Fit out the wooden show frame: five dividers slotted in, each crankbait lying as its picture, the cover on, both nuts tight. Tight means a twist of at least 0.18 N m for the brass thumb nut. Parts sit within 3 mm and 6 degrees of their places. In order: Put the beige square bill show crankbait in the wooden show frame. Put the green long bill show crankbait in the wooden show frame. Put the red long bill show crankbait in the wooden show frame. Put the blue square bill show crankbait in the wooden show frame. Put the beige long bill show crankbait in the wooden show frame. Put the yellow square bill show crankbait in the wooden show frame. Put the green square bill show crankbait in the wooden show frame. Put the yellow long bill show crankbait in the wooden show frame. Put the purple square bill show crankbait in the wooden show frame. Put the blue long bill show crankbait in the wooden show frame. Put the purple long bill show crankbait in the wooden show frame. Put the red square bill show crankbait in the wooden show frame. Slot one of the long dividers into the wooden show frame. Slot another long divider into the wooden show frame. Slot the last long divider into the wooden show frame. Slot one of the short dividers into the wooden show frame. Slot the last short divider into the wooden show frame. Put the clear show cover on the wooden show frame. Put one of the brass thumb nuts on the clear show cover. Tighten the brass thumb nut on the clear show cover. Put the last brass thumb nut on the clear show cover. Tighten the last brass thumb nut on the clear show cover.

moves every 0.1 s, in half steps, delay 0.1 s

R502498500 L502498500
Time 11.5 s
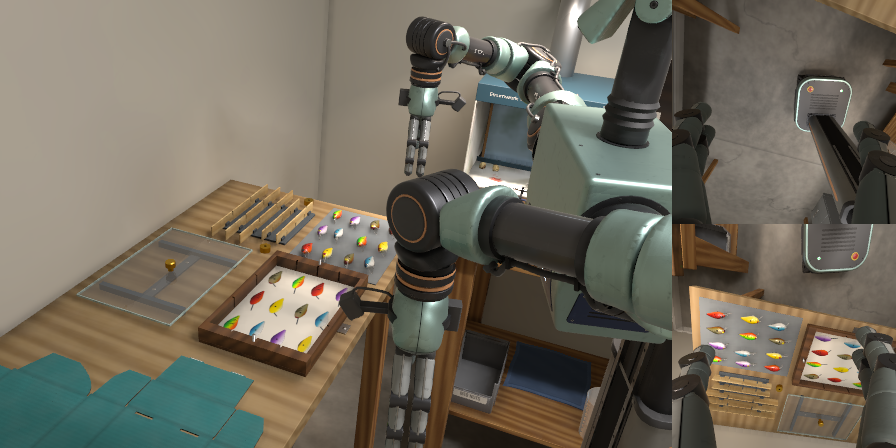C527 R546617561500600500488500401126t500425646i512574647m488574647e610581603 L527624391500600500512500599126t500575645i512426647m488426647e582552335

R502496500e500496500 L502496500
R504488499e498494500 L502488500e500492498
R504476499e498482500 L504478499e500482498
R502466500e500468500 L504466499e500468500
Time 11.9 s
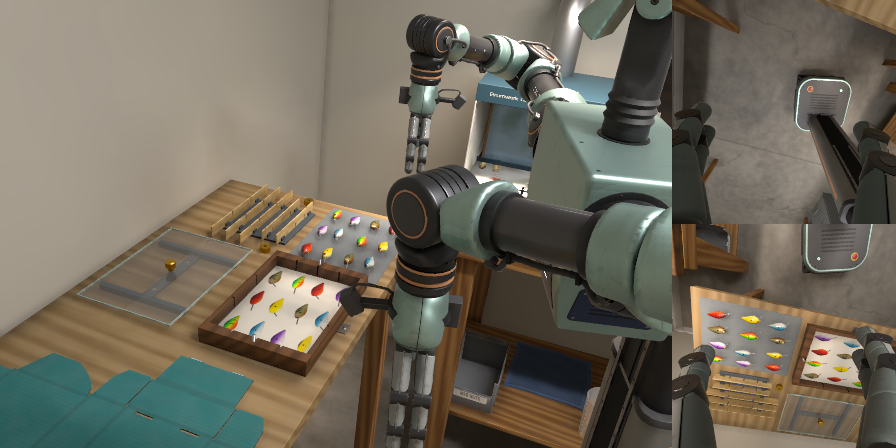C527 R546616561500600500488500401126t500425646i512574647m488574647e610580603 L527622391500600500512500599126t500575645i512426647m488426647e582551335

R502456500e504450499 L502456500e500456502
R502448500e511428495 L502448500e503444505
R502442500e519408492 L502442500e506438509
R502448500e513422493 L504448499e505446505
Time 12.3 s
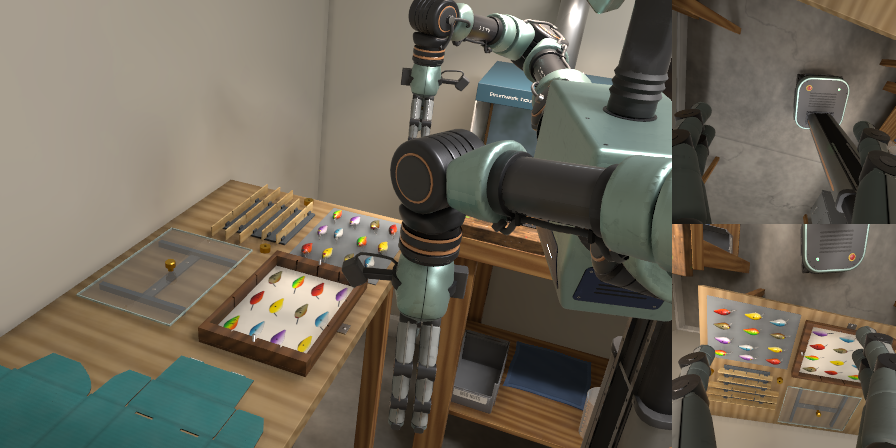C527 R546606561500600500488500401126t500425646i512574647m488574647e611569603 L527612391500600500512500599126t500575645i512426647m488426647e582542335

R502454498e502452500 L502454498e500456502
R502452498e502450498 L502454500e500454502
R502452500e502452500 L502454500e500454500
R502456500e498464502 L502456500e500458500
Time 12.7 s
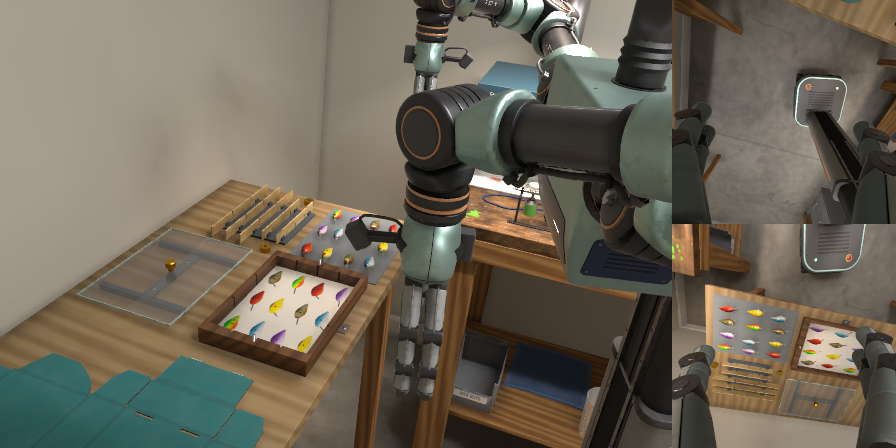C527 R546595561500600500488500401126t500425646i512574647m488574647e612554602 L527602391500600500512500599126t500575645i512426647m488426647e583530336

R502456498e497468503 L502456500e500458500
R502452500e503448497 L504452499e502454502
R502454500e502454500 L504454499e500456500
R504454499e500458500 L504454499e500456500
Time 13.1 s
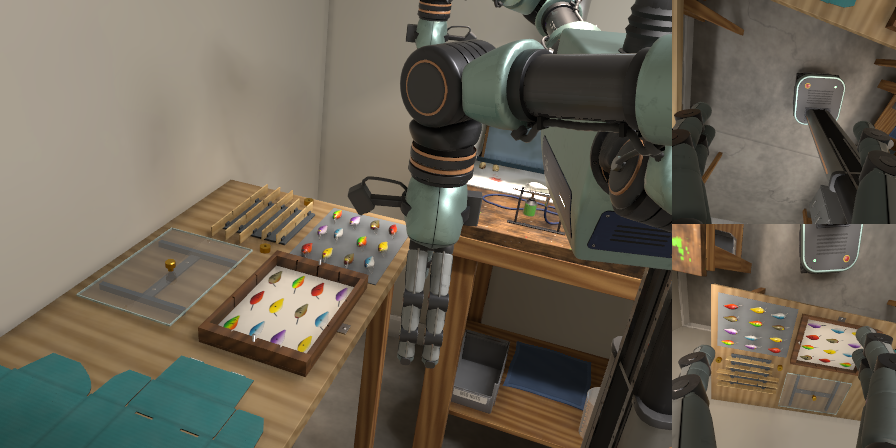C527 R546585562500600500488500401126t500425646i512574647m488574647e612545602 L527592391500600500512500599126t500575645i512426647m488426647e583521336

R502454500e500460500 L502454500e500456500
R502454500e502454500 L502454500e500454502
R502454500e498462500 L502454500e500456500
R504456499e497466503 L502456500e498458500
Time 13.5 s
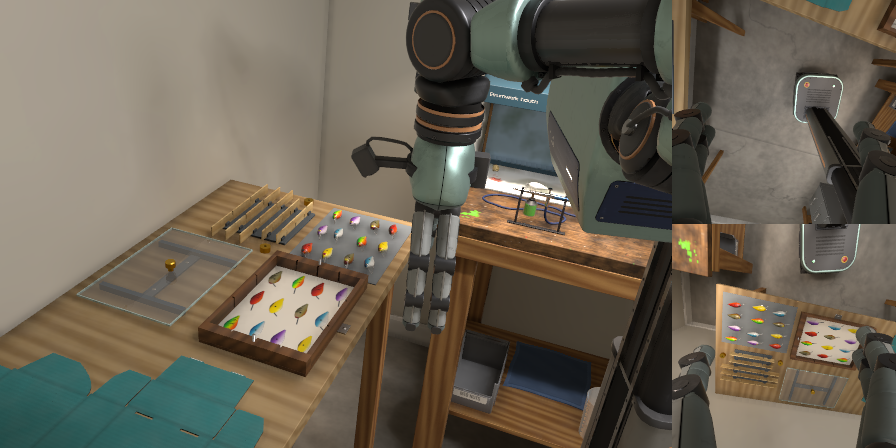C527 R546576561500600500488500401126t500425646i512574647m488574647e612535602 L527582391500600500512500599126t500575645i512426647m488426647e583511336

R502458498e491482506 L502460500e497462497
R502466498e483500508 L502468498e492474493
R502480500e489502505 L503480497e495486495
R502490500e496496501 L502490500e500492498
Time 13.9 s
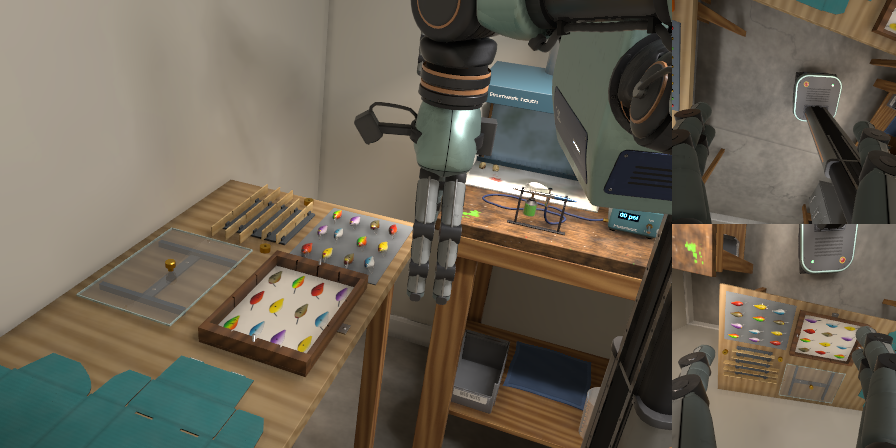C527 R546568561500600500488500401126t500425646i512574647m488574647e610531603 L527575391500600500512500599126t500575645i512426647m488426647e582503335

Re500498500 Le502496502
L504496499
hold
hold
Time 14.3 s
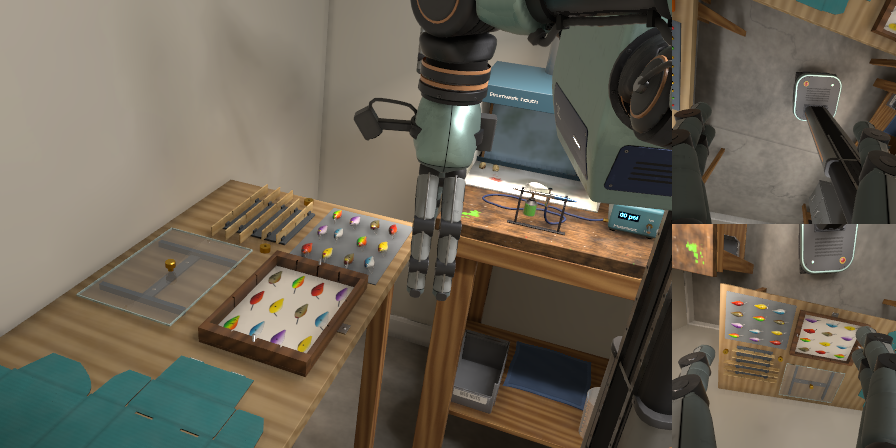C527 R546568561500600500488500401126t500425646i512574647m488574647e610531603 L527574391500600500512500599126t500575645i512426647m488426647e581502335

hold
B499493505
B497480514
B495465524
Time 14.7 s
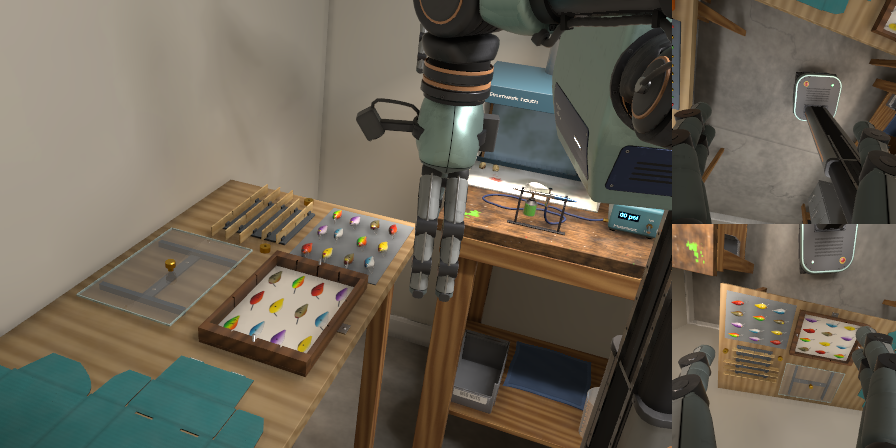C527 R545567561500600500489500401126t500425646i512574647m488574647e609531604 L528575391500600500511500599126t500575645i512426647m488426647e582502335

B494453532
B493446537
B492443539
B493442540
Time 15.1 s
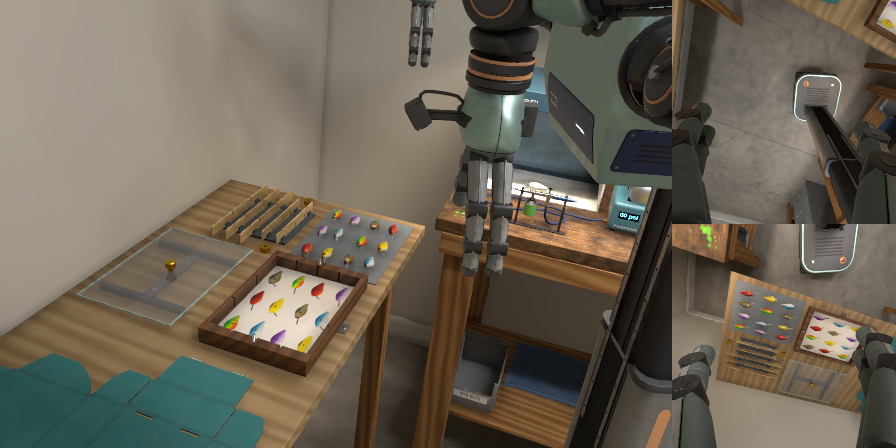C527 R541567575500600500499500400126t500425646i512574647m488574647e601531621 L541574404500600500501500600126t500575645i512426647m488426647e598501351

B494449536
B495461529
B496474519
B498488509
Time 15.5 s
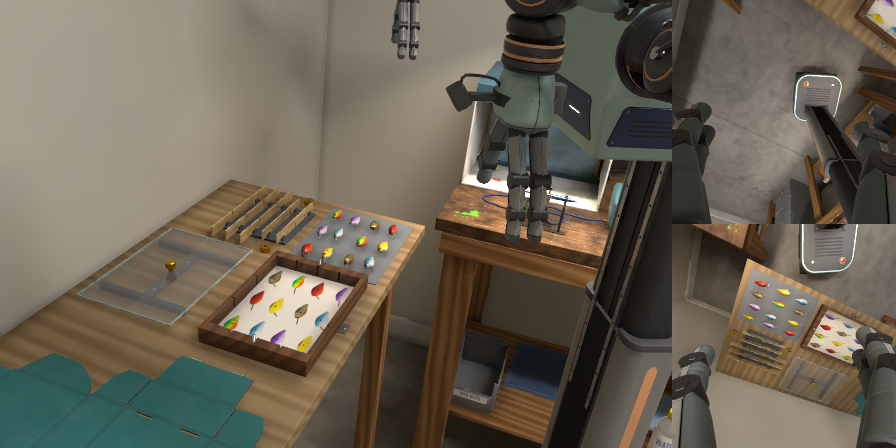C527 R535568589500600499509499400126t500425646i512574647m488574647e589531641 L552574419500600499491501600126t500575645i512426647m488426647e615502372

hold
hold
hold
hold
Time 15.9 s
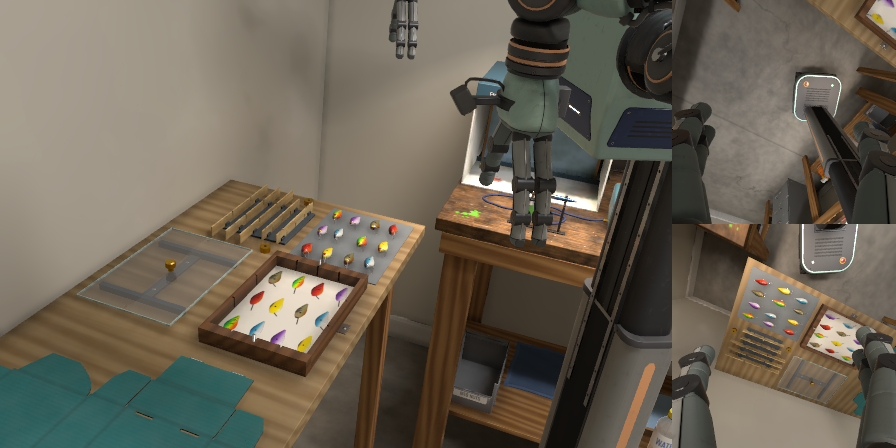C527 R534567587500600500510500400126t500425646i512574647m488574647e587530643 L552574417500600500490500600126t500575645i512426647m488426647e618503374

R502500510
hold
hold
hold
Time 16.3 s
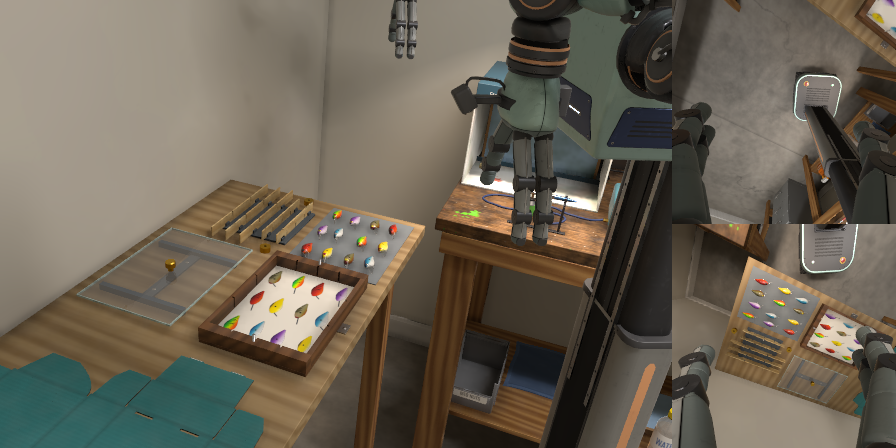C527 R534568589500600500510500400126t500425646i512574647m488574647e587531643 L552574418500600500490500600126t500575645i512426647m488426647e618502375

hold
Rt500502500i500498500m500498500
Rt500511500i500489500m500489500
R502500502t500512500i500488500m500488500
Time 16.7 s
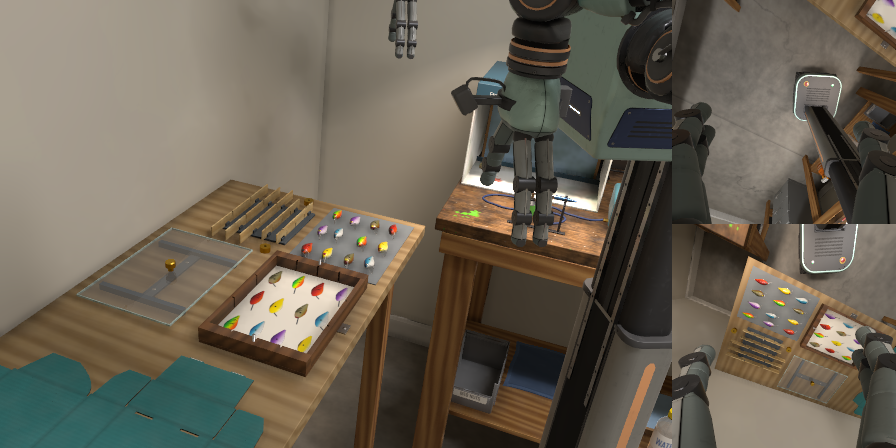C527 R534567588500600500510500400126t500426646i512572647m488572647e587531643 L552574418500600500490500600126t500575645i512426647m488426647e618502375

Rt500511500i500489500m500489500
Rt500508499i500490499m500490499
Rt500506500i500489500m500489500
Rt500505500i500489500m500489500
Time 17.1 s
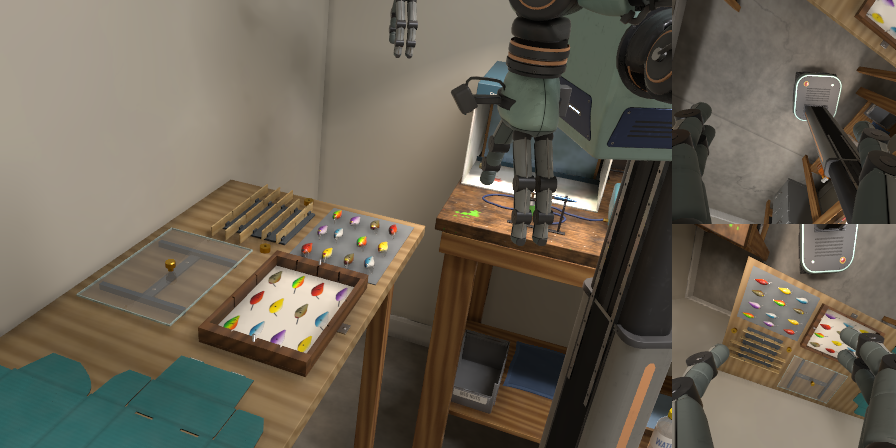C527 R534568588500600500510500400100t500440646i512557647m488557647e587530643 L552574418500600500490500600126t500575645i512426647m488426647e618502375

Rt500506500i500488500m500488500
Rt500507500i500489500m500489500
Rt500508500i500489500m500489500
Rt500508500i500488500m500488500
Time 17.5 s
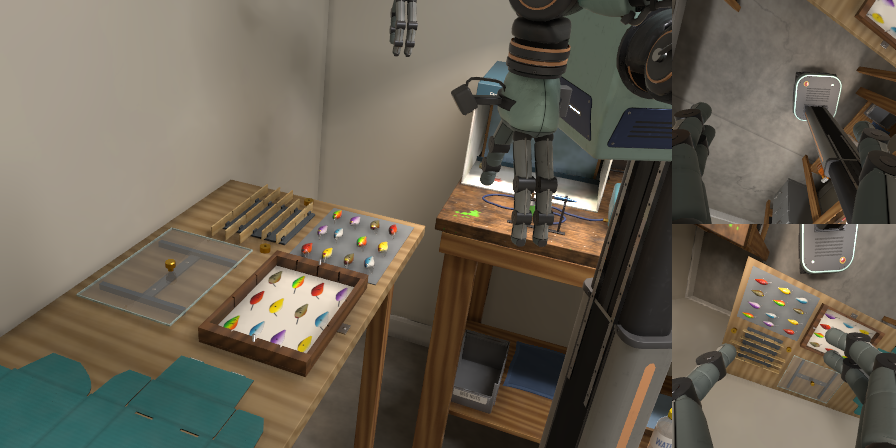C527 R534568588500600500510500400080t500447646i512544647m488544647e587530643 L552574418500600500490500600126t500575645i512426647m488426647e618502375

Rt500509500i500488500m500488500
Rt500509500i500488500m500488500
Rt500509500i500488500m500488500
Rt500510500i500488500m500488500
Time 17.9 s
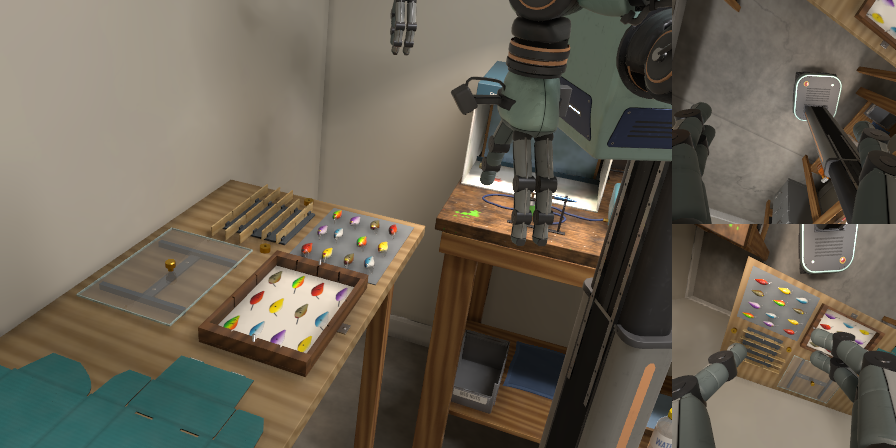C527 R534568588500600500510500400057t500457646i512531647m488531647e587530643 L552574418500600500490500600126t500575645i512426647m488426647e618502375

Rt500512500i500494500m500494500
Rt500512500i500495500m500495500
Rt500513500
Rt500504499i500495499m500495499
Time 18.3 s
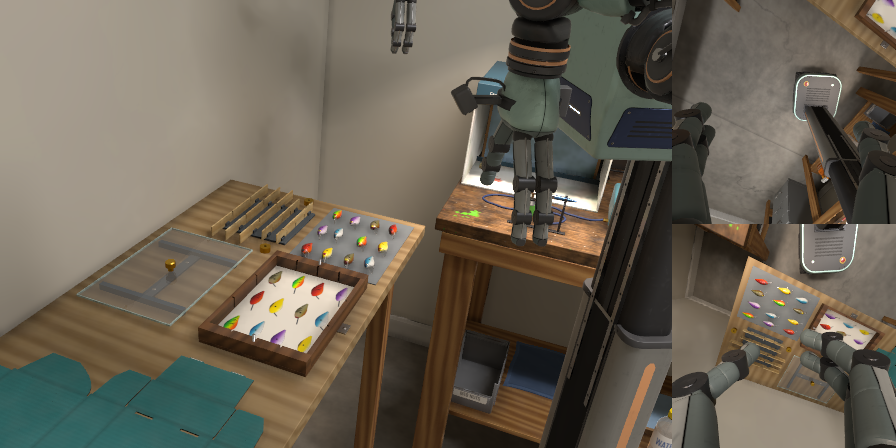C527 R534568588500600500510500400035t500470646i512522647m488522647e587530643 L552574418500600500490500600126t500575645i512426647m488426647e618502375

Rt500502500i500499500m500499500
Rt500504499i500497499m500497499
Rt500513497i500493498m500493498
Rt500501500i500501500m500501500
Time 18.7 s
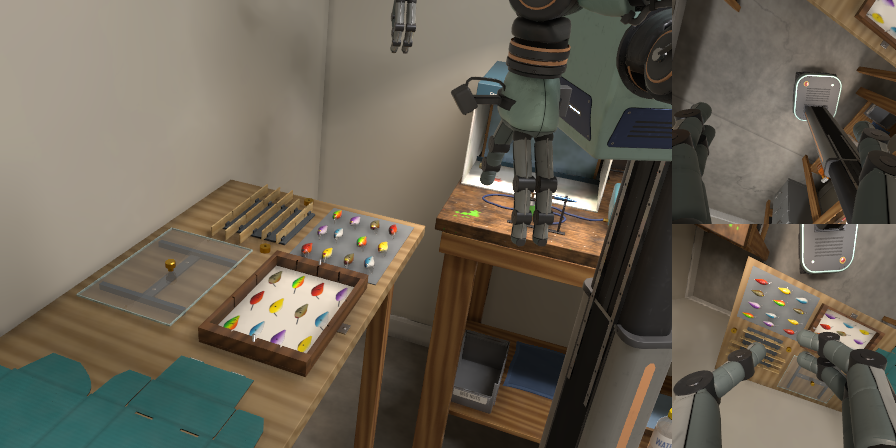C527 R534568588500600500510500400027t500476645i512519646m488519646e587530643 L552574418500600500490500600126t500575645i512426647m488426647e618502375

Rt500500501
hold
hold
hold
hold
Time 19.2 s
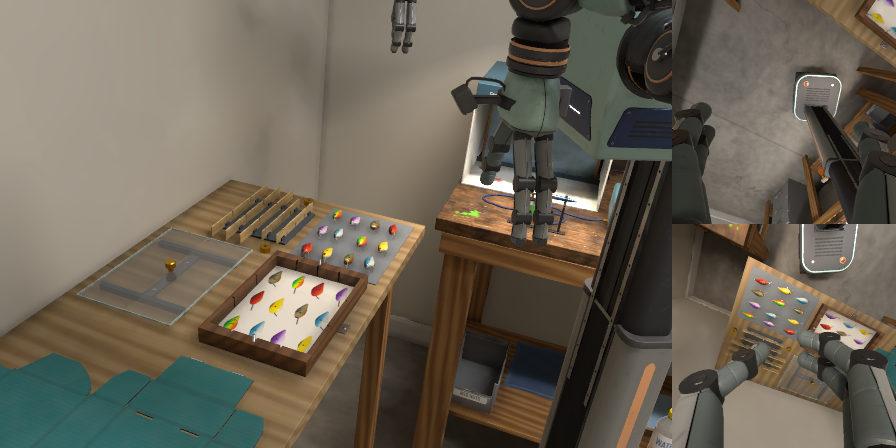C527 R534568588500600500510500400025t500478646i512520646m488520646e587530643 L552574418500600500490500600126t500575645i512426647m488426647e618502375

R506498499
hold
R504498501
hold
hold
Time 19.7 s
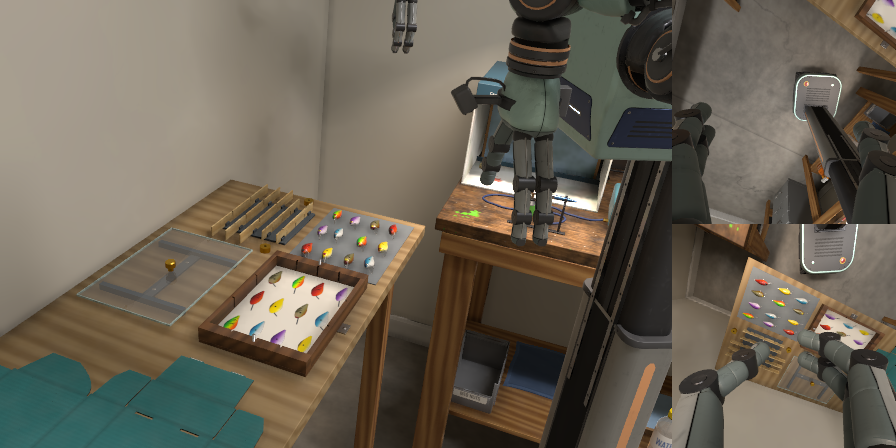C527 R534567588500600500510500400025t500478646i512520646m488520646e587531643 L552574418500600500490500600126t500575645i512426647m488426647e618502375

hold
R503500497498498500500
R505502493496496499500e498496500
R505508487493494495500e504494499
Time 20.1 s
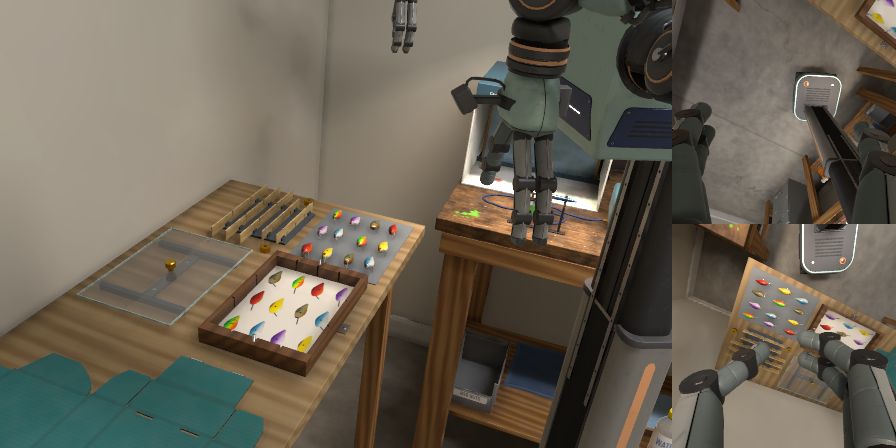C527 R534568588500600500510500401025t500478646i512520646m488520646e587532643 L552574418500600500490500600126t500575645i512426647m488426647e618502375

R504510483489492494500e502494500
R505514474484488493500e500496500
R506516470480486492500e498492500
R506516464475484491500e498494498
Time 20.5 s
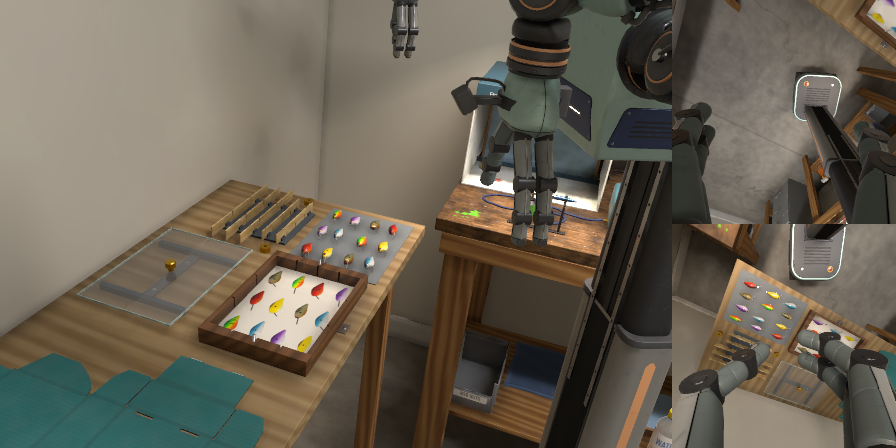C527 R535570584505600492516491402025t500478646i512520646m488520646e587530643 L552574418500600500490500600126t500575645i512426647m488426647e618502375

R507518459471484490500e496496499
R507518456469484490500e496494499
R503516450466484493500e496494499
R499516447462486494500e495492497
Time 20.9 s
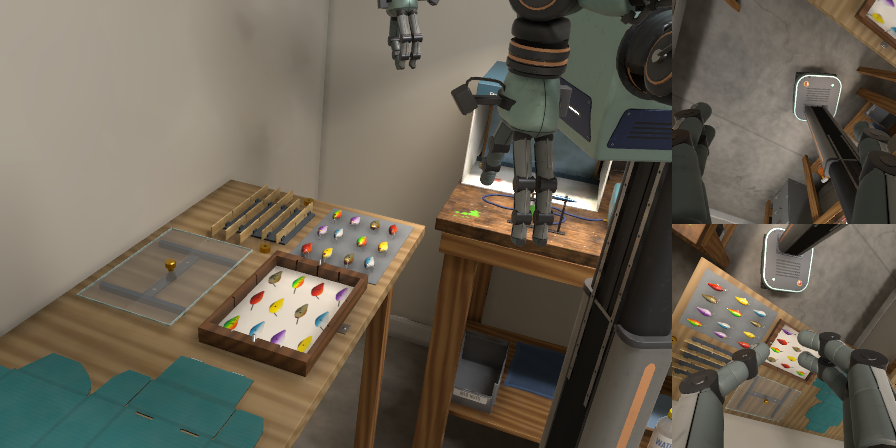C527 R536574575515595473526470408025t500478646i512521646m488521646e587529643 L552574418500600500490500600126t500575645i512426647m488426647e618502375

R496516446458490495500e492494500
R490514445456494497500e491494498
R482512449457498501500e489490496
R475514452458504503500e489492496
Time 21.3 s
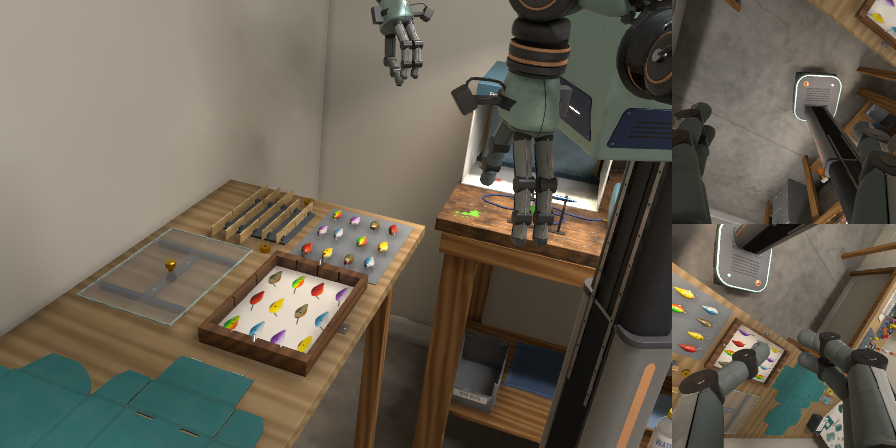C527 R535577563522583448531444424025t500478646i512521646m488521646e585527642 L552574418500600500490500600126t500575645i512426647m488426647e618502375

R466516456459510507500e485498495
R455522465463516510500e485498495
R445530475468522511500
R438540487474528514500
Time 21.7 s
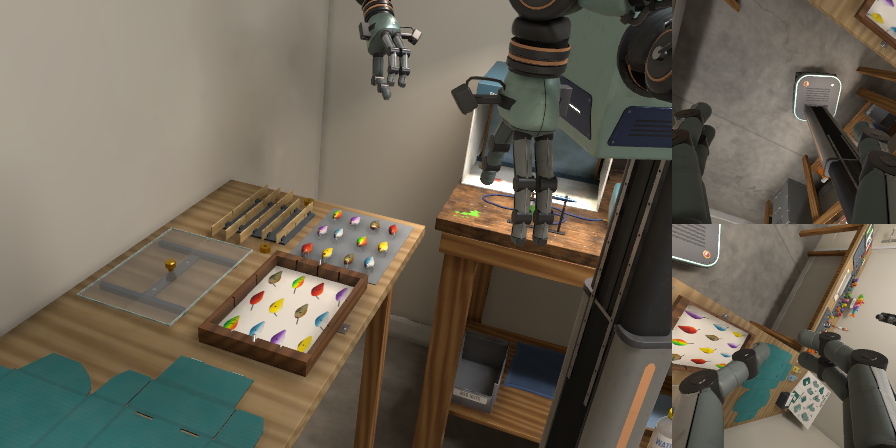C527 R528581553515564425530424442025t500478646i512521646m488521646e582525642 L552574418500600500490500600126t500575645i512426647m488426647e618502375

R435550502483532516500
R432566517491536516500
R434582533502538516500
R441594550514538515500
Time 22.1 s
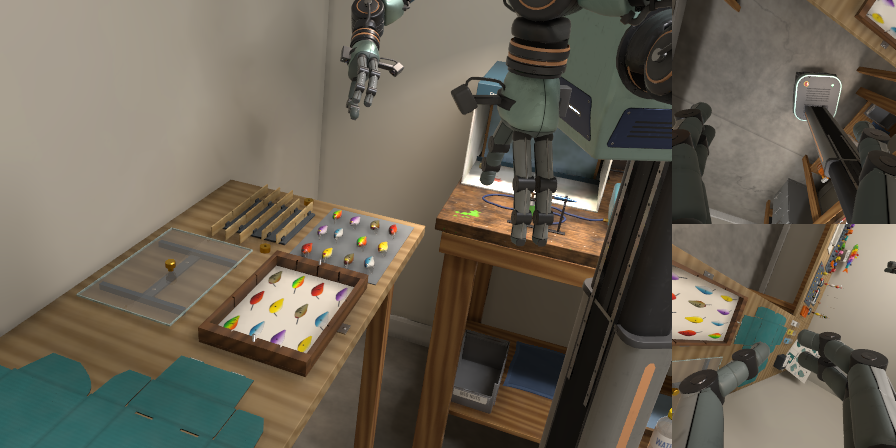C527 R512592552490552415525419447025t500478646i512521646m488521646e577525640 L552574418500600500490500600126t500575645i512426647m488426647e618502375

R447604565521542514500
R457602573523546509500
R471588574518550506500
R483568569511556502500
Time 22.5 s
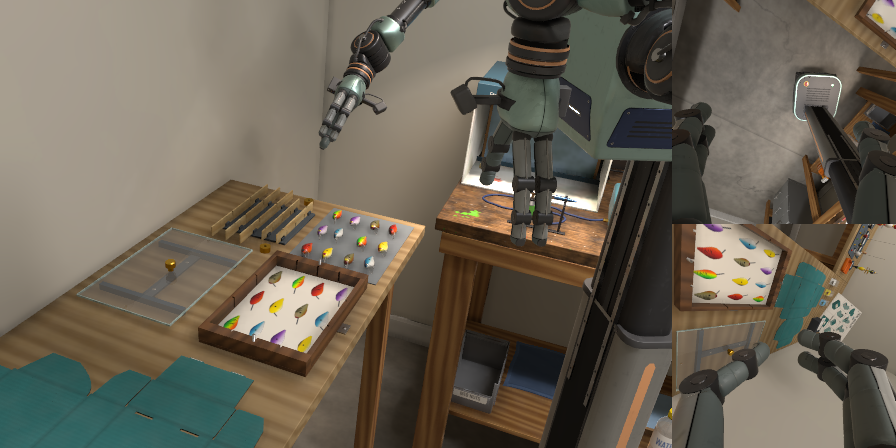C527 R499614565461560430513428432025t500478646i512521646m488521646e573528639 L552574418500600500490500600126t500575645i512426647m488426647e618502375

R497556562505558495500
R514550552501556487500e552562513
R525556550504552481500e559568509
R536564553511544475500e556564504
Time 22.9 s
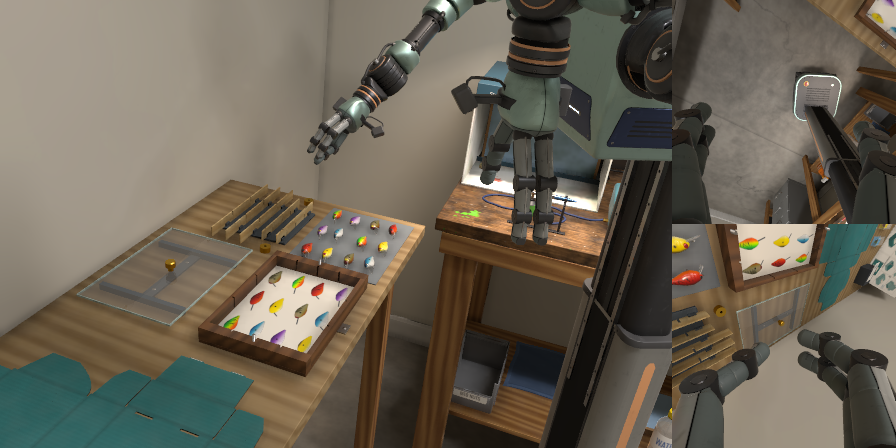C527 R497628579439564453482432429025t500478646i512521646m488521646e583540643 L552574418500600500490500600126t500575645i512426647m488426647e618502375

R544564558517532474500e545552500
R545560566525520472500
R548556567528510469500
R551548563528504467500
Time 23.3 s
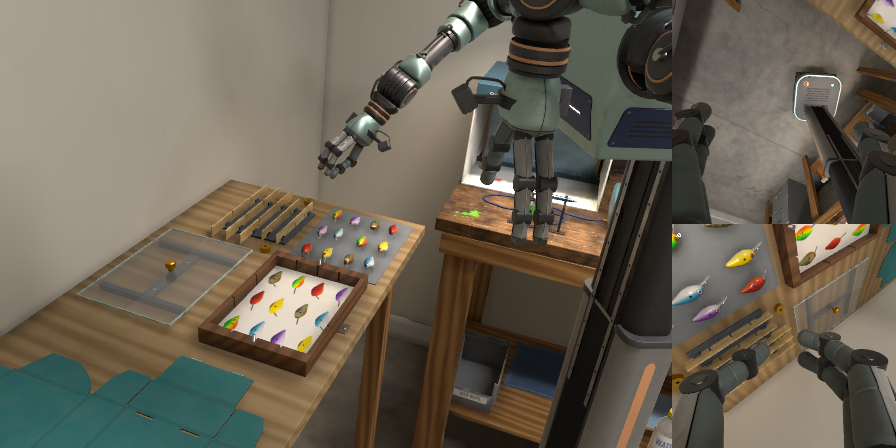C527 R505642593443579478453447430025t500478646i512521646m488521646e593552643 L552574418500600500490500600126t500575645i512426647m488426647e618502375

R551540556526498468500
R554534551523494466500
R555528543517492467500
R552520533513490468500
